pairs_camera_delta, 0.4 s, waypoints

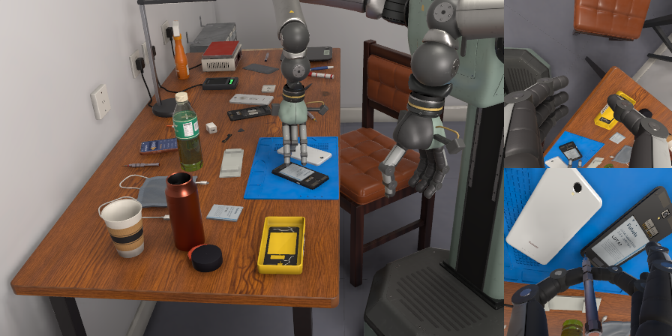R 106 -57 1520, -3 88 48, 13 48 -87, 5, tips 0 -13 129, 23 81 144, 0 10 131, -23 81 144. L 288 34 1012, -8 90 42, -91 10 -40, 52, tips 0 36 145, 23 -34 146, 0 -34 146, -23 -34 146. Base. Camera 770, -8 -87 -49

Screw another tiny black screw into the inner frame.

R: position x=-3 y=+1 z=+2 rotation rx=+4.6 ry=+47.3 rz=+26.7 grip=-5 thumb thumb_x=+0 thumb_y=+22 thumb_z=-17 index index_x=+0 index_y=+1 index_z=+0 middle middle_x=+0 middle_y=-33 middle_z=-33 ring ring_x=+0 ring_y=+1 ring_z=+0 | L: position x=+0 y=+0 z=+0 grip=-1 thumb thumb_x=+0 thumb_y=+0 thumb_z=+0 index index_x=+0 index_y=+0 index_z=+0 middle middle_x=+0 middle_y=+0 middle_z=+0 ring ring_x=+0 ring_y=+0 ring_z=+0 | base forward=+0 left=+0 turn_left=+0.0
